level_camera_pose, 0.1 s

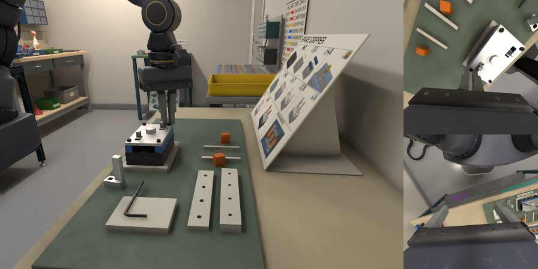R -372 -54 212, 0 100 0, 31 0 95, 110. L -82 182 581, -1 100 0, -91 -1 -42, 7. Base. Camera 266, 0 36 93, 100 1 0
R407486303500600500531500595110 L480546395499600500409499458007 B500500500

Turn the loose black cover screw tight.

L480546395500600501402500478000
